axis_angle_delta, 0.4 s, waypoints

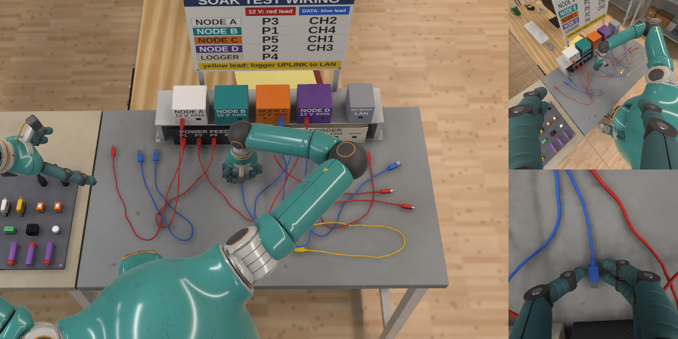R 375 -377 877, 5 2 -100, 42 91 4, 24, tips 0 -20 145, 12 20 146, -12 21 147. L 294 29 1414, 19 -60 -78, -95 -30 0, 126, tips 0 75 145, 12 -74 147, -12 -74 147. Base. Camera -440 -32 2433, 45 -22 -86, -46 -89 -2

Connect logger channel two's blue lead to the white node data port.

right position: 0.0 0.1 -0.5; rotation: 1.00 0.01 0.02 0.5; gripper: 1.7; thumb: 0.0 0.3 0.1; index: 0.0 -0.4 0.0; middle: 0.0 -0.7 -0.1
left position: 0.1 -0.1 0.0
base: 0.0 0.0 0.0
